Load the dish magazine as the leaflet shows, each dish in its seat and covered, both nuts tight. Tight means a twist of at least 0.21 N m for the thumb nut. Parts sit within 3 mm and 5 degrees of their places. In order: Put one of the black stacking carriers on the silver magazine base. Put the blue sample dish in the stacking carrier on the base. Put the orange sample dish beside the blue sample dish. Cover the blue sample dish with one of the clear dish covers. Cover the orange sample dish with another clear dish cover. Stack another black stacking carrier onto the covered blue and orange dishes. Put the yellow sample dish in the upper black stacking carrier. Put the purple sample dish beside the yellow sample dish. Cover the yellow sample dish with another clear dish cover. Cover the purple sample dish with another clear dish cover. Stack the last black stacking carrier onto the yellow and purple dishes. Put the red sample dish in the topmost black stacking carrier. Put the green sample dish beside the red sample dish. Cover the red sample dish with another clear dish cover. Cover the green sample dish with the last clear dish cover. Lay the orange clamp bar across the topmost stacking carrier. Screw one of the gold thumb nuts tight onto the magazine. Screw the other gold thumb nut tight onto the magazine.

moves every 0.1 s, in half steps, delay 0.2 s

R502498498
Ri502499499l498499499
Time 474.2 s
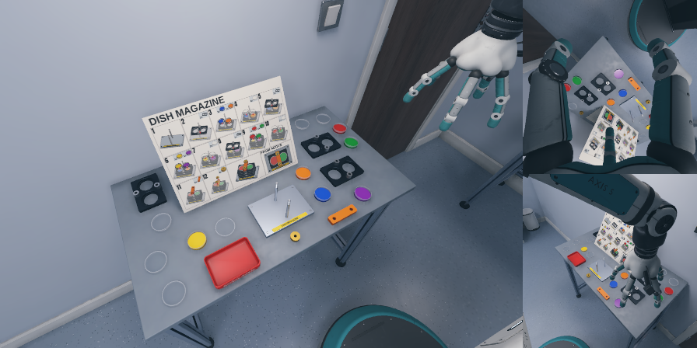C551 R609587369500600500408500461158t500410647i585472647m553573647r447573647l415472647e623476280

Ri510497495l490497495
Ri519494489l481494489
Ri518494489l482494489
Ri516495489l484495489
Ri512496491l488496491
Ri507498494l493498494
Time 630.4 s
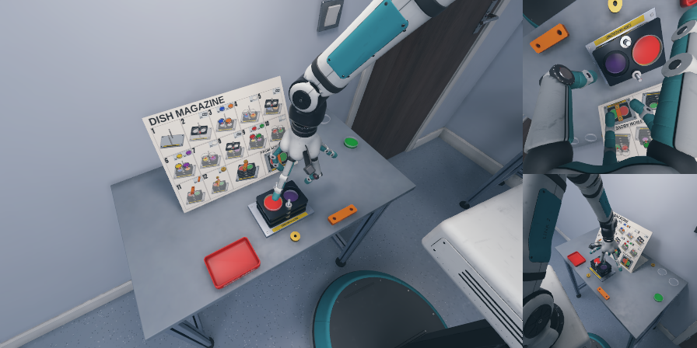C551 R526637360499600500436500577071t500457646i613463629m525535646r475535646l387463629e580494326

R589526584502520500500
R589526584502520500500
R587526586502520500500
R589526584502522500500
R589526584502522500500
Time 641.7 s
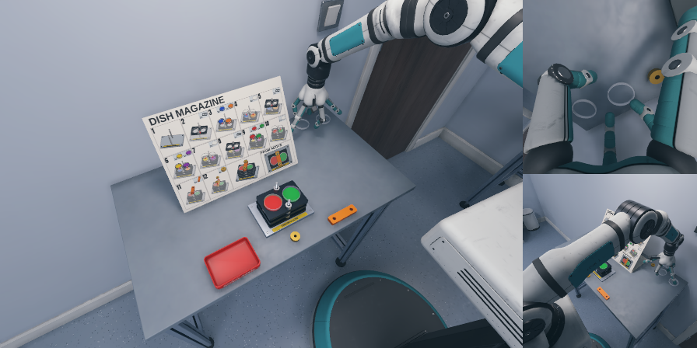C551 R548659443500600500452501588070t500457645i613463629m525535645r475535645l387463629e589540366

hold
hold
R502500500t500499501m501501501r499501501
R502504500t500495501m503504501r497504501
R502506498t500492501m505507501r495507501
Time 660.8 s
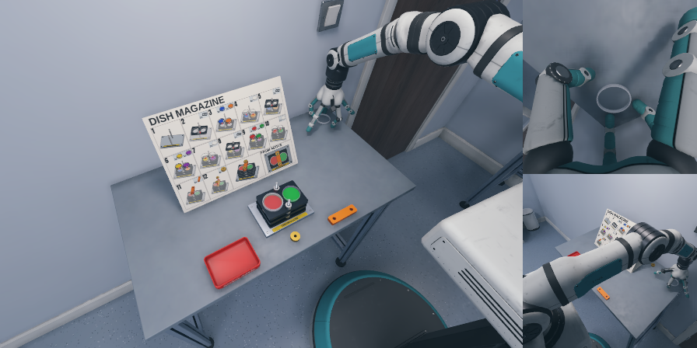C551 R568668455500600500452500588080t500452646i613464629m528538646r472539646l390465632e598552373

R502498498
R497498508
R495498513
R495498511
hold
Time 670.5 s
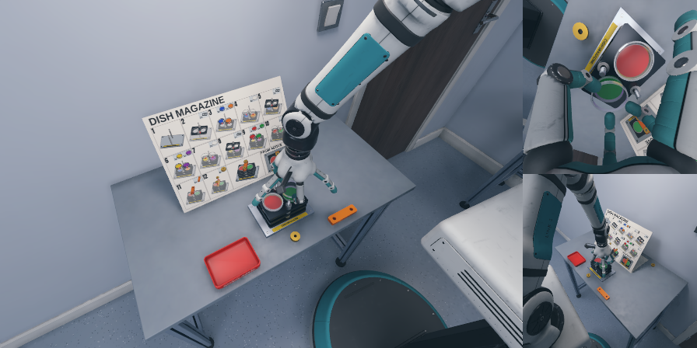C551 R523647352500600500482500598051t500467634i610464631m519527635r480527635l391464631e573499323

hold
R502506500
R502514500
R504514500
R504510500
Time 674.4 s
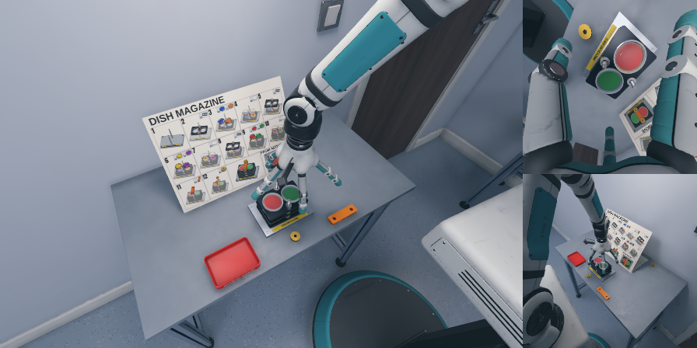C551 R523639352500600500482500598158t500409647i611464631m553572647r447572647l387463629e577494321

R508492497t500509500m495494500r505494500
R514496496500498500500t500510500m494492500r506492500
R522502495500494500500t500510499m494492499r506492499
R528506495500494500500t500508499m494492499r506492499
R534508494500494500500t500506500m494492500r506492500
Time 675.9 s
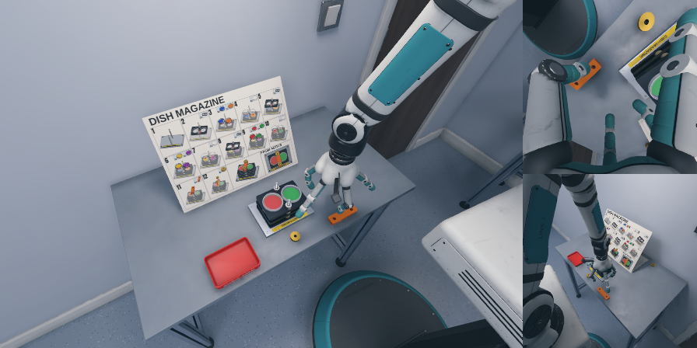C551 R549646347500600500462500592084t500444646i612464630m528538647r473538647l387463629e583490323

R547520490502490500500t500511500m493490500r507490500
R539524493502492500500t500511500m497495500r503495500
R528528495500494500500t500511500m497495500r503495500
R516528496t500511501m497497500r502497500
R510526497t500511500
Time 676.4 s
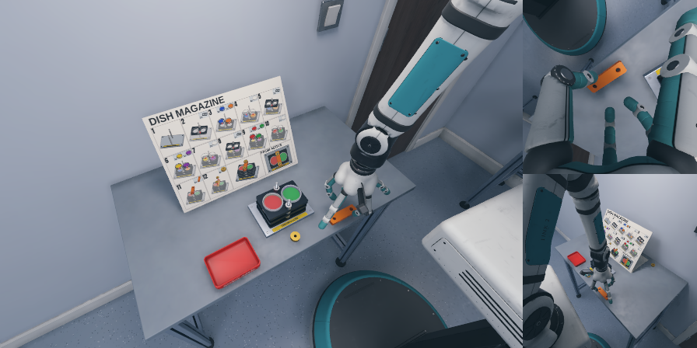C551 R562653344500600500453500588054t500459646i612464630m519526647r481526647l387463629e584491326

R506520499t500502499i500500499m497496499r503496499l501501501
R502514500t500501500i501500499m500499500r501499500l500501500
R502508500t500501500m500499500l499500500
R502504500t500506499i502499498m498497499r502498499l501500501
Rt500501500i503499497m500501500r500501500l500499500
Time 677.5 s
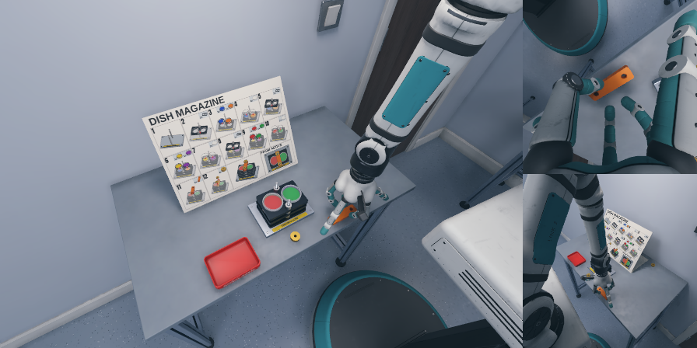C551 R563660344500600500452500588040t500472646i611464631m516522646r484522646l387463629e580497330

R502532498
R502526500
R502518500
hold
hold
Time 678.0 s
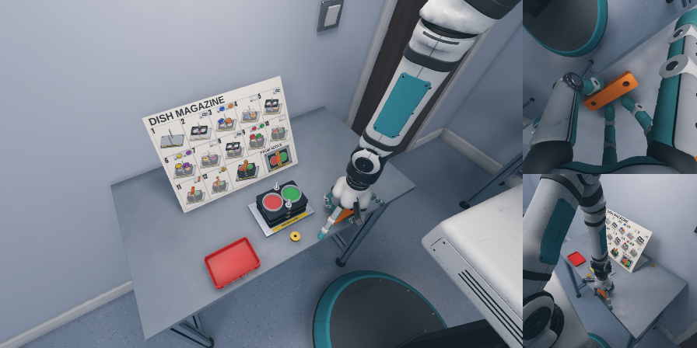C551 R563667344500600500453500588040t500472646i611464631m516523646r484522646l387463629e576503334

hold
Rt500503500i501499498m499498500r501498500
Rt500504500m498497500r502497500
Rt500504500
Rt500505500m498497500r503497500
Rt500504500m498497500r503497500
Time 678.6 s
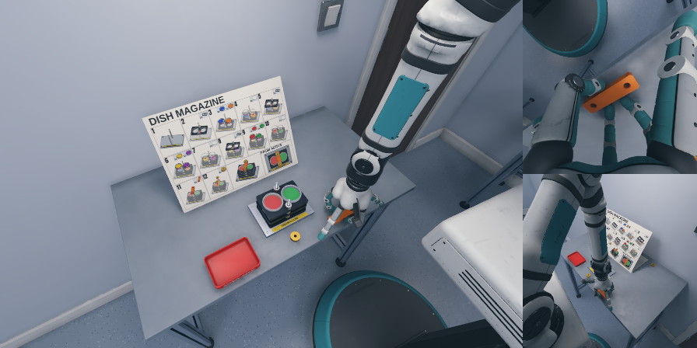C551 R563668344500600500453500588035t500475646i609464632m515521646r485520646l387463629e575504334

R502500500500498500500t500504500i504499496m498497500r503497500
Rm498496500r502496500
Rt500499500m497496500r499500500
Rt500504498i504499497m499498499r501497499l501501501
R504496498t500509496i501500499m497496497r504495497l505502505
R504486498t500513494i497501502m496494495r506492495l506502505
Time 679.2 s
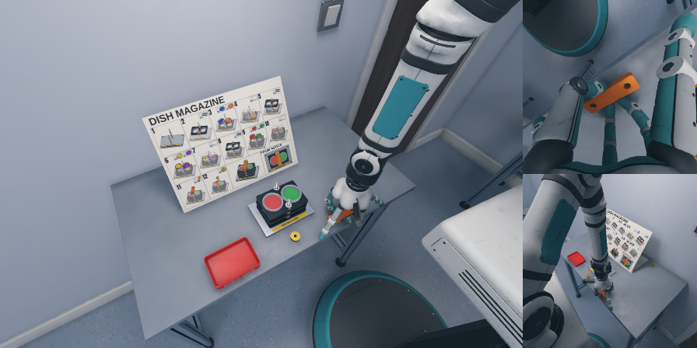C551 R563668344500600500452500588027t500478647i609464633m512517647r488518647l387463629e575504334

R502472500t500511494i494502505m496493495l506502505
R502464500i494502505m496492496r504491496l506502505
R502464500t500510495i494502505l506502505
R502478500i494502504l506502504
R502492500500498500500i494502504l506502504
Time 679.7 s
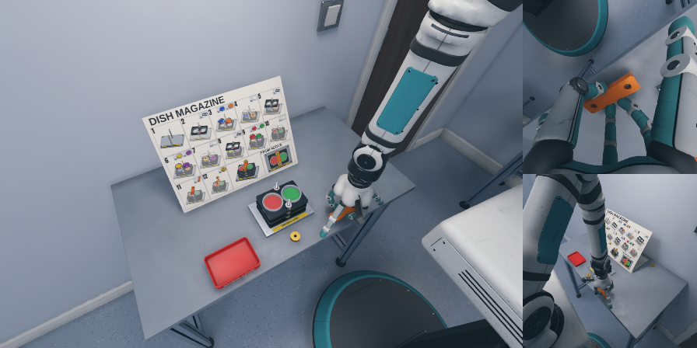C551 R563663344500600500452500588025t500480646i605466636m512517646r489517646l394465635e578500332

Ri495502504l506502504
Ri494502504l507502504
R502498498t500511495i496501502l506502504
R494492499500490500500i500500499
R480484500500478500500i500500499m497492497l503501502
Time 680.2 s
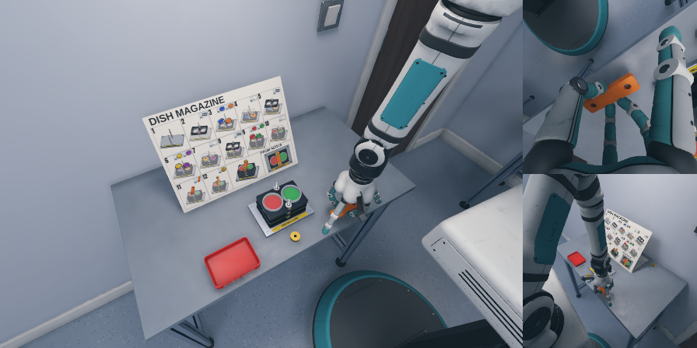C551 R563660344500600500452500588025t500480646i598468641m511517646r489517646l403468641e579498331

R462474503500462502500i497501501l501501500
R446464504500448502500i494502503
R438458505500440500500
R434456504500436500500i496501502m497492496l502501501
R434456504500434500500
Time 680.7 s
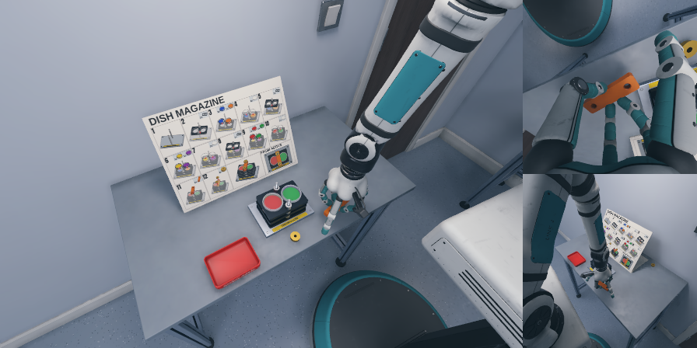C551 R555655345500600500430500571025t500480646i593470643m512517646r489517646l408470644e580495327

R432456506500432500500
R432456506500432500500
R434456504500434500500
R432456504500434500500r503491495l501500500
R432458506500434500500
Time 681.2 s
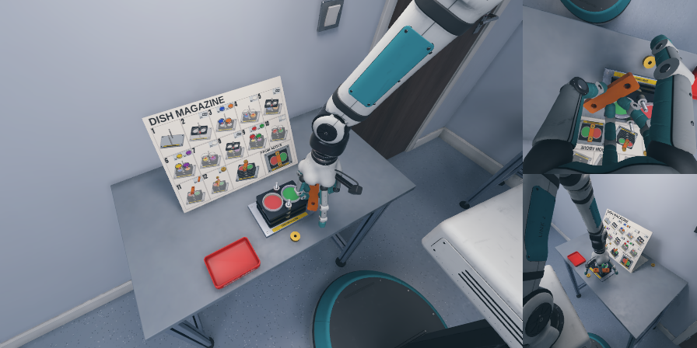C551 R535643347500600500401500515025t500479646i589471645m512517646r489517646l410471645e579492320

R438472505500438500500
R448492504500448500500
R470514502500468502500
R492526499500488502500
R502520498
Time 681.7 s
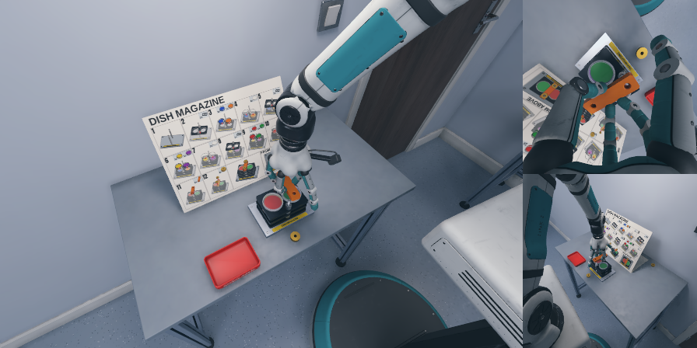C551 R518636348501600500410501457025t500479647i589471645m512516646r489516646l411471645e575494318

hold
R504498500m498492496r502491496
hold
hold
hold
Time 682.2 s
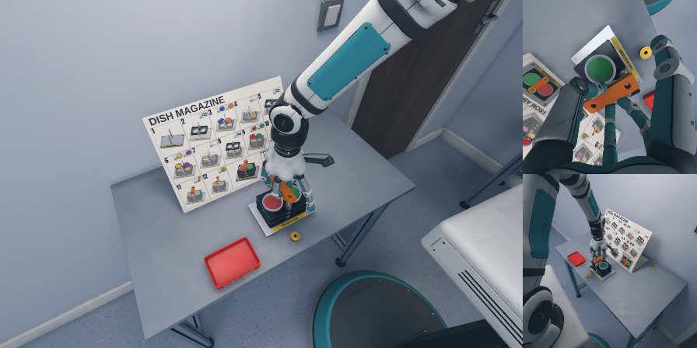C551 R516640348500600500412500452025t500479647i589471645m512516646r489516646l411471645e573497319

R502504498
R502510498
R502512500
R502512500
R502516500
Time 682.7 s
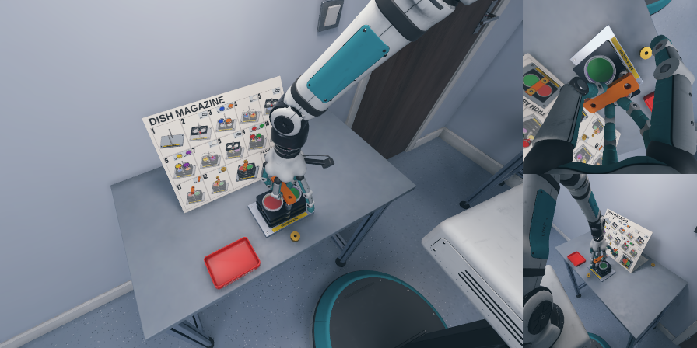C551 R516641348500600500412500452024t500479647i589471645m512516646r488516646l411471645e572498319

R502520498
R502518498
R502516500
R502508500
hold
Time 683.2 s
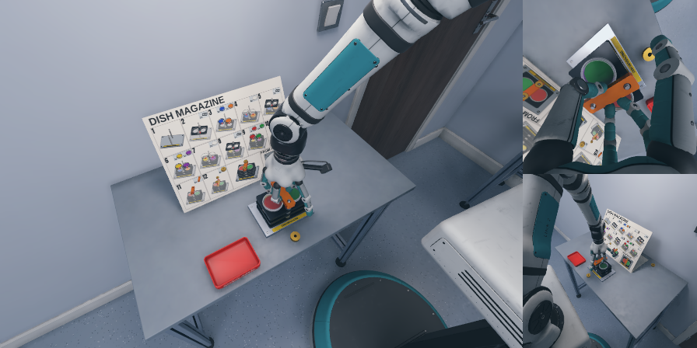C551 R516646348500600500412500452024t500479647i589471645m512516646r488516646l411471645e570501320

hold
Rt500509496m499494498r501494498
Rt500503498m500498499r500498499
Rt500499500m500501500r500501500
R504498500500502500500
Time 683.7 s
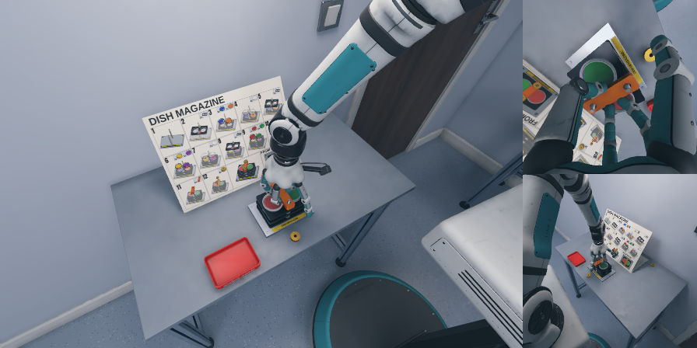C551 R516648348500600500412500452025t500479647i589471645m512516646r488516646l411471645e569501321

Rt500499500m501501500r499500500
R502496500r499500500
R502490498t500497500m503502500r498502500
R502482498t500494500i508498496m504504500r496505500l492497496
R504470500i513496492l485495491
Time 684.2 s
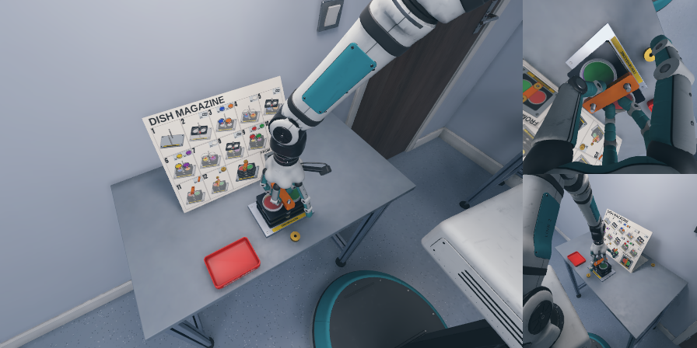C551 R516647348500600500412500453029t500477647i589471645m512518646r488518646l411471645e569501321

R504462500500498500500t500497499i515495490l484495490
R502466500i513496491l486495490
R502474498t500501500i509497493l490497493
R502484498i506498496l493498494
Ri505499496
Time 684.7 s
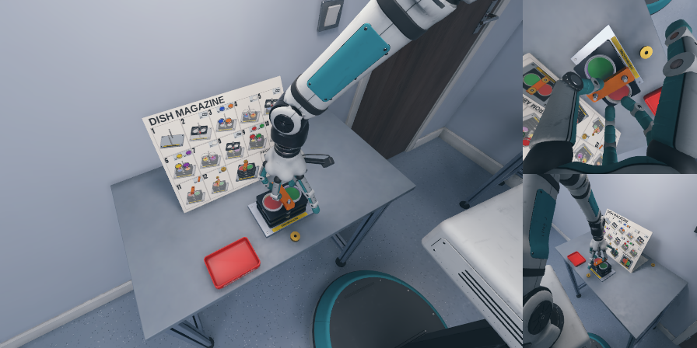C551 R516640348500600500412500452040t500472646i605466635m516522646r484523646l393465634e573497319

Ri504499497l498499498
Ri503499497
Rt500499500i502499498m501501500
R504498500t500491503i497501502m506508503r494507503l503501503
Rt500472505i489504509m517524506r483523506l512504509
Rt500451503i480507514m529540503r471540503l521507514
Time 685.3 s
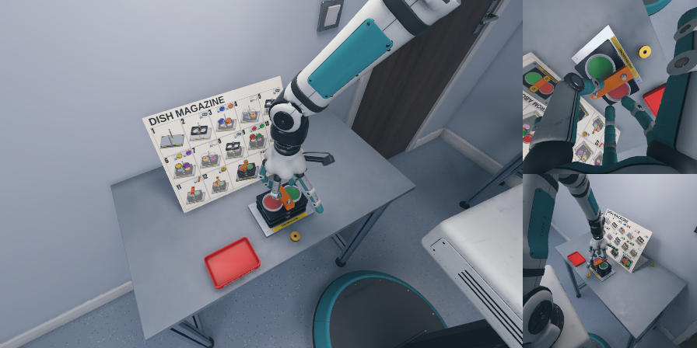C551 R516638348500600500412500452040t500472647i612464629m517523646r484523646l388463629e573496319

Rt500450498i477507514m530542498r469542498l523508514
Rm522530494r478530494l517505509
Rt500482495
Rr496506497l504501502
hold
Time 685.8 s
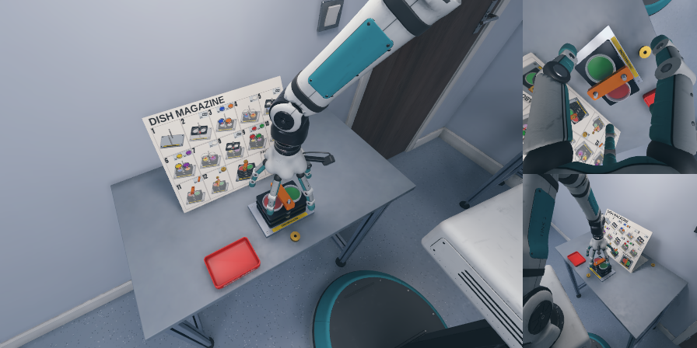C551 R516638348500600500412500452155t500414649i588471645m550569648r450569648l412471645e573496319

Rt500505500i497501501m499499500r501499500l503501501
Rt500511500i494502501m497495500r503496500l506502500
Rt500512500i491503500m495493500r505493500l508503500
Rt500510500i490504500m494492500r506492500l509503500
Rt500507500i490504500m494492500r506491500l510503500
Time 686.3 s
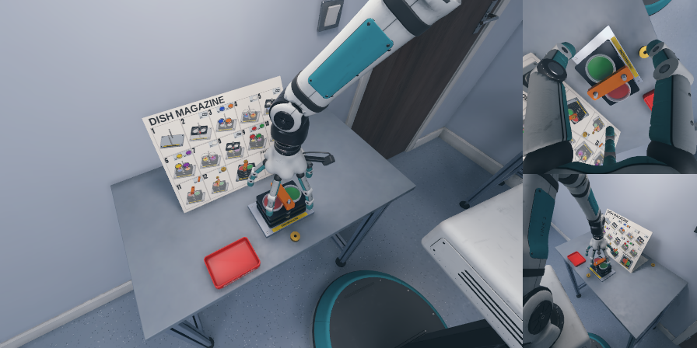C551 R516638348500600500412500452153t500417647i582473647m550569647r450569647l419473647e573496319

Rt500505500i490503500m493491500r506491500l510504500
Rt500504500i489503500m493491500r507491500l510504500
Rt500504500i489503500m493491500r507491500l510503500
Rt500506500i489504500m493491500r507491500l510503500
Rt500507500i489504500m493491500r507491500l511503500
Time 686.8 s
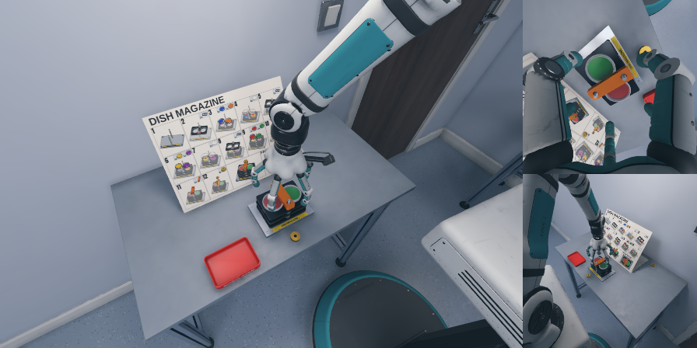C551 R516638348500600500412500452127t500427647i568478647m542557647r458557647l432478647e573496319

Rt500508500i489504500m493490500r507491500l511503500
Rt500508500i489503500m493490500r507491500l511504500
Rt500508500i489503500m493490500r507490500l511504500
Rt500508500i489504500m493490500r507490500l511504500
Rt500509500i489504500m493490500r507490500l511504500
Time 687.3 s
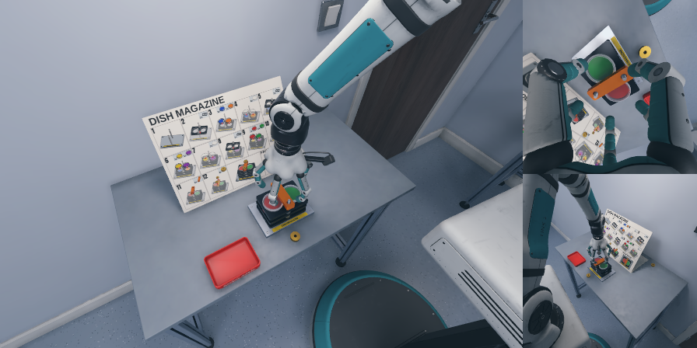C551 R516638348500600500412500452098t500438647i552483647m532544647r468544647l447483647e573496319

Rt500510500i488504500m493490500r507490500l511504500
Rt500510500i493502500m497496500r503495500l511503500
Rt500511500i495502500m497496500r503495500l506502500
Rt500511500i496501500m498497500l504501500
Rt500507500
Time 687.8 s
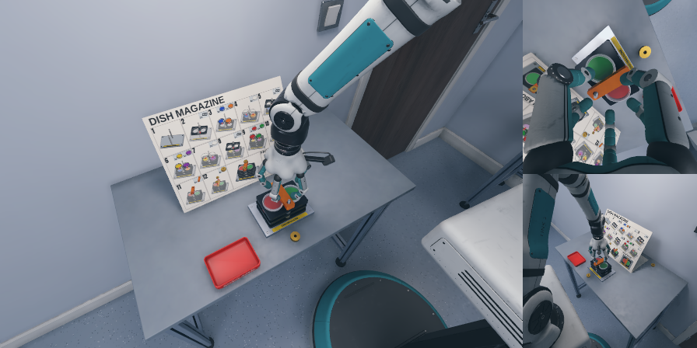C551 R516638348500600500412500452065t500453647i536488647m522530647r478530647l465489647e573496319

Rt500507500
Rt500503499i496501499m498497499r502497499l504501499
Rt500507498i492503497m495493497r505493497l508503497
Rt500502500i501500500m500501500r501500500l500500499
Rt500501500r499502500l498499500
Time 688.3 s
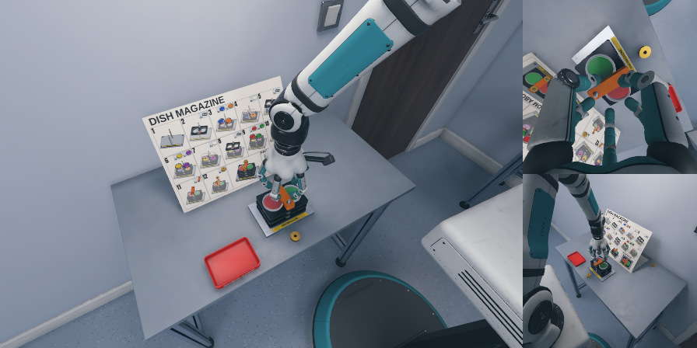C551 R516638348500600500412500452052t500464647i531490647m519527646r480527647l468490647e573496319

Rm503504501
Rr498502501l498499501
R504498498500498500500
R507498489500490500500
R512498478500478500500
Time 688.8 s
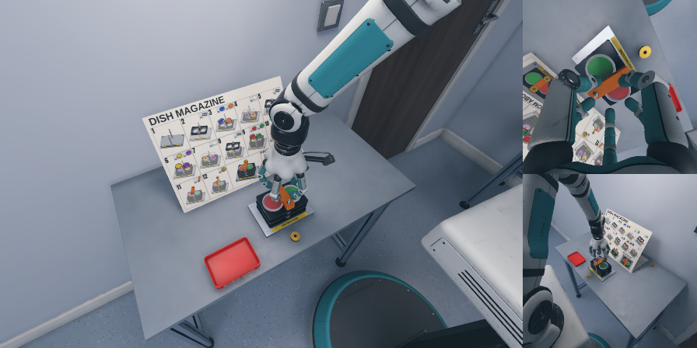C551 R516638348500600500412500452052t500466646i532489647m520528646r480528646l468489646e573496319

R518496464500462500500
R524494449500446500500
R531494436500434500500
R534500429500428500500
R534520429500426500500
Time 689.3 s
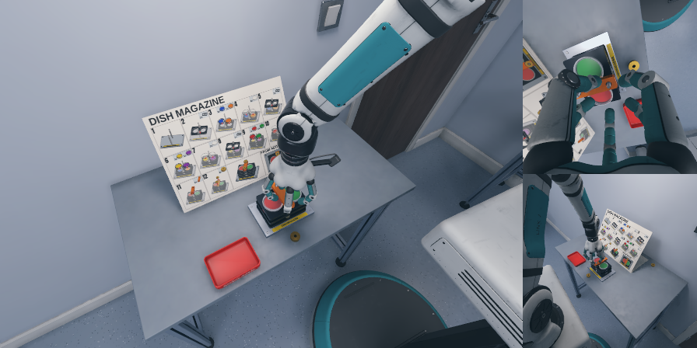C551 R520638339500600500434500425053t500466646i533489647m520528646r480528647l468489647e575493315

R530544434498430500500
R521572455498452500500
R512586478500478500500
R505570493500492500500
R504544498
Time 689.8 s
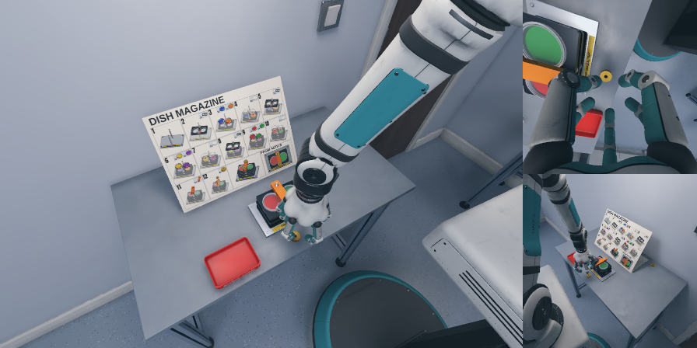C551 R527648323500600500484500401053t500466646i533489647m520528646r480528647l468489647e571494309

R504520500
hold
hold
R502506500
R502518500
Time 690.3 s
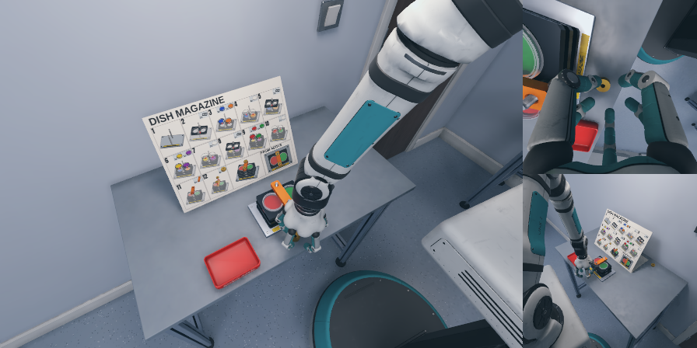C551 R527659322500600500487500401053t500466646i533489647m520528646r480528647l468489647e564502311

R502530500
R502534498
R502526498
R502516498
R505508493
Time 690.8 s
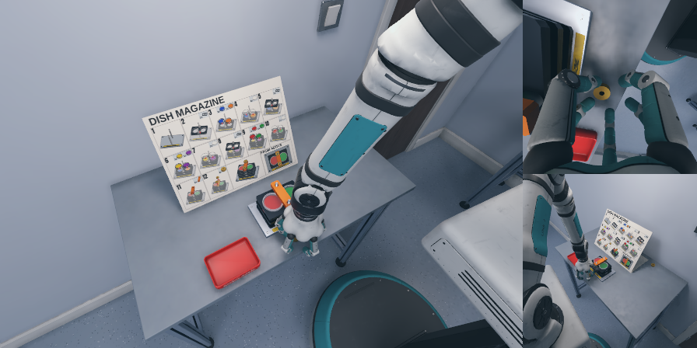C551 R527666322500600500487500401053t500466646i533489647m520528646r480528647l468489647e561507312

R510502487
R512498482
R510496485
R503498496
R497498508
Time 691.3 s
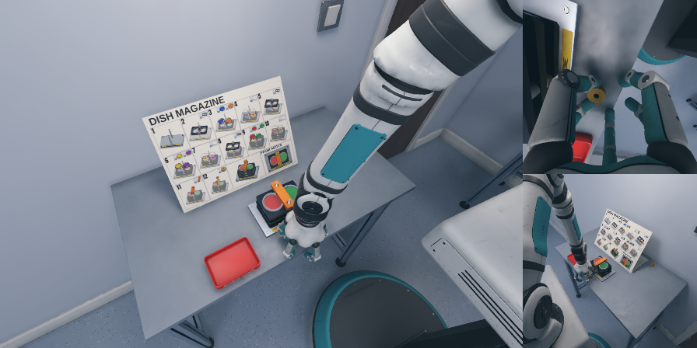C551 R529668320500600500487500401053t500466646i533489647m520528646r480528647l468489647e559508311

R494498515
R494498515
R497498508
hold
R502498500
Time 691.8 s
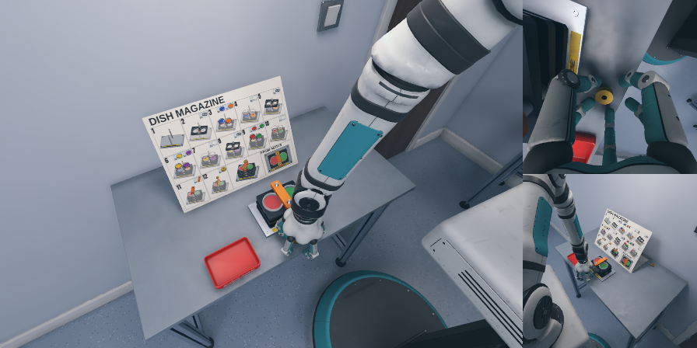C551 R527668322500600500487500401053t500466646i533489647m520528646r480528647l468489647e559509312

hold
R502496500t500501500i498501500m500499500r502498500l502501500
R504488500r502498499
R504478498t500504499i493502498m497495499r504494498l506502498
R502466498t500501500i498500500m500500501r501499500l501500500
R502460498i498500500m499500500r500499500l501500500
R504468498t500504499i494502498m497496498r503495498l506502498
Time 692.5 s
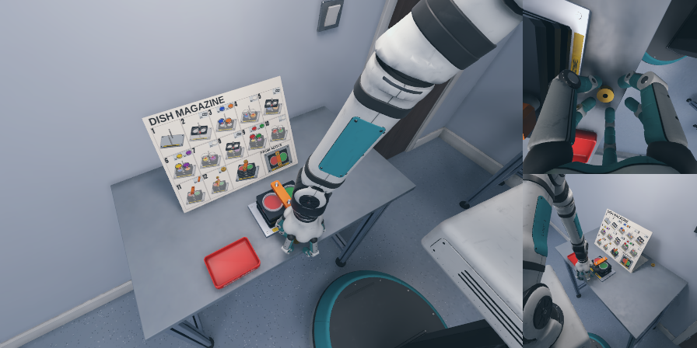C551 R527666322500600500487500401049t500468646i530490646m520527646r482526646l470490646e561507312

R504482498t500500501i501500500m499499500r499501500l499500500
R502492498
hold
Rt500499500
R502498500l499500501
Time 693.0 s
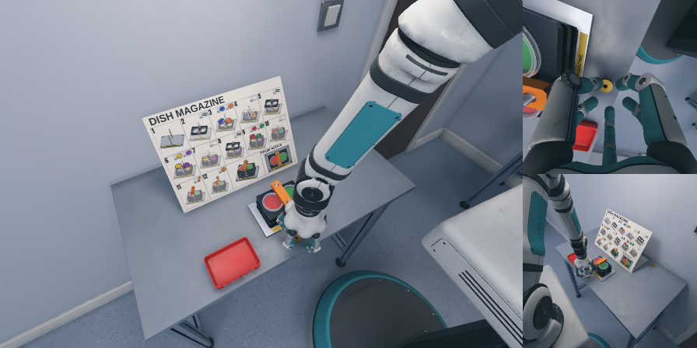C551 R527659322500600500487500401045t500469647i528491646m518525646r482524646l472491646e564502310

R502500500
R502508500
R502518500
R502528500500502500500
R502532500
R502528500
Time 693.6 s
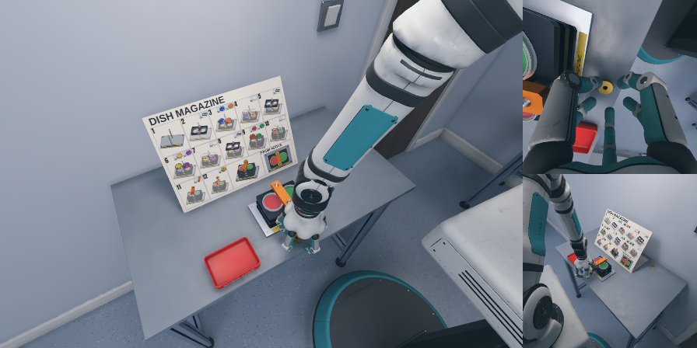C551 R527661322500600500487500401047t500468647i529490646m518525646r481525646l470490647e563504311

R502518498
R505506493
R509500491
R509498489
R507498489
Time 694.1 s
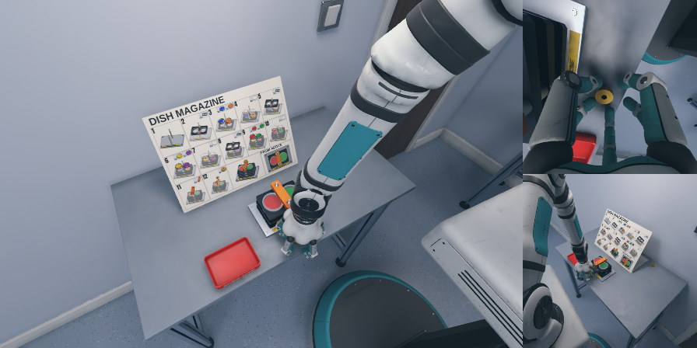C551 R527668322500600500486500401047t500468647i529490646m518525646r481525646l470490647e559509312

R502498498
R497498508
R495498513
R497498510
hold
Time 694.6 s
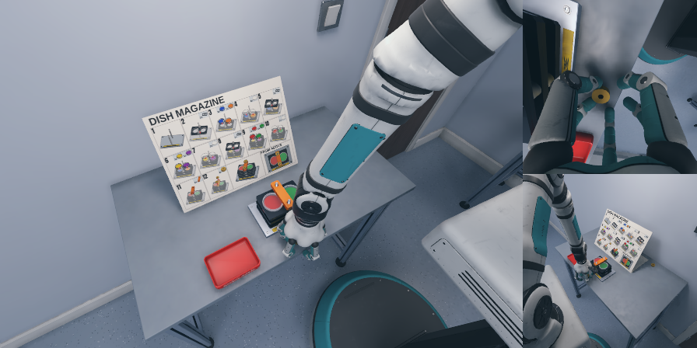C551 R528668321500600500486500401047t500468647i529490646m518525646r481525646l470490647e559508311

hold
R502498500
hold
Rt500502500i499500501m499499501r501500501l502501500
R500498502t500505500i496501501m497496501r503497501l505502500
R498496504500502502500t500505500i496501500m497496500
R499496506t500501499i498501499m498498499r501498499l502500499
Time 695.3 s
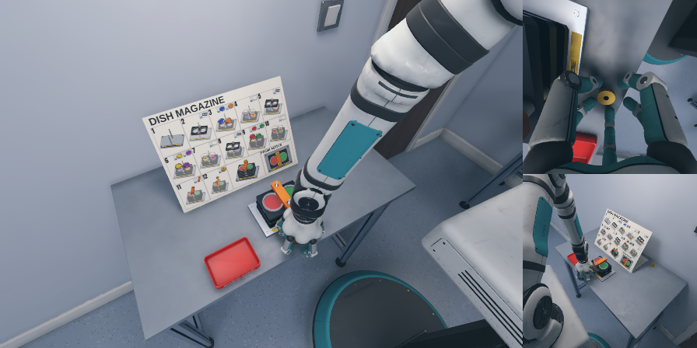C551 R527668322500600500486500401047t500468647i530490646m518525647r481525646l470490647e559509312

R499496506500502500500t500505498i493503497m495494497r504494497l507502497
Rt500501500i499501500m500499500r501498500l501500500
hold
hold
hold
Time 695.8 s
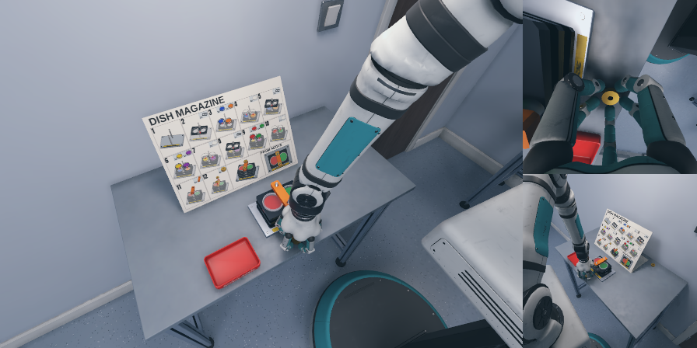C551 R526668324500600500485500401035t500474646i524492645m514520646r485521646l476492645e560509313

Rt500501500i499500500m499499500r501498500l501500500
Rt500505500i495501500m497496500r503495500l505501500
hold
Rt500505500i495501500m497496500r504495500l505502500
R502498498500498500500t500505500i495502500m496496500r504495500l505502500
Rt500505500i495502500m496496500r504495500l505502500
Rt500500499i499500500m500500499r501499499l505502500
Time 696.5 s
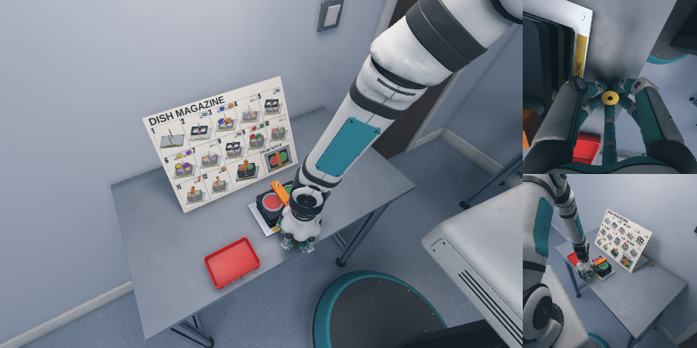C551 R526668323500600500485500401027t500478647i521493647m513517647r487517647l480493647e560509313

Rt500504497i494502497m496494496r505494496l505502497
Rt500509495i489504493m493489493r508489492l511504493
R504498500500498500500t500511495i486505492m491487492r509487492l512504492
R502486500t500510496r508488492
R502472500t500509496
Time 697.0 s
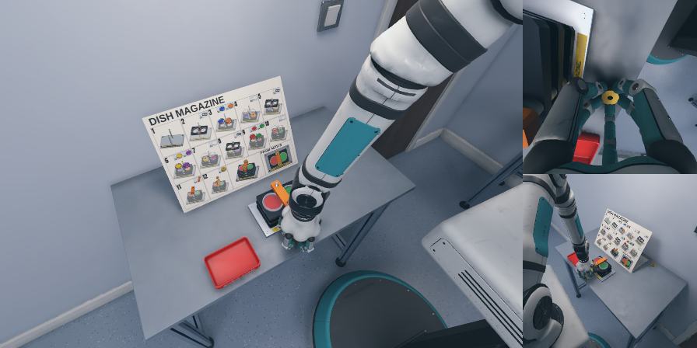C551 R526668323500600500486500401023t500480646i519494647m512516647r489515647l483494647e560509313

R502464500
R504464500m493488493
R504476500
hold
hold
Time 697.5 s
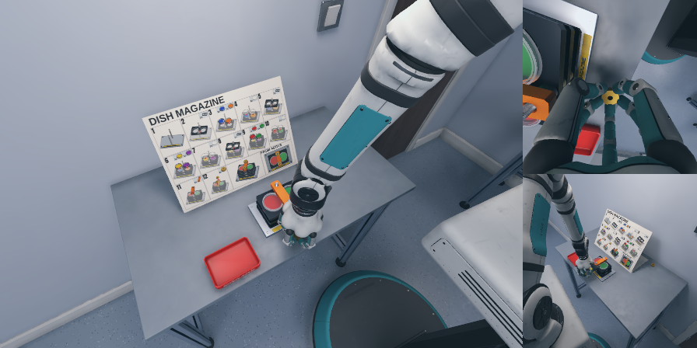C551 R526661323500600500487500401022t500481646i519494647m511516647r490514647l483494646e563504312

hold
R502482500
R502464500t500510495i485504492m493487493l511505494
R502442500500498500500
R500424504500492500500m493486492r508488492l512506493
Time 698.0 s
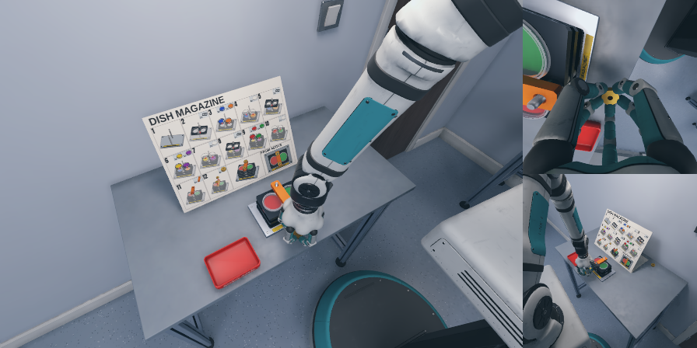C551 R526658324500600500487500401022t500481646i519494647m511516647r490514647l483494646e564502311

R496416517500472500500i484505491m492486492r509487492
R493424527500450500500
R490454535500438500500r508487492l513505493
R489484540500432500500
R487498540500430500500
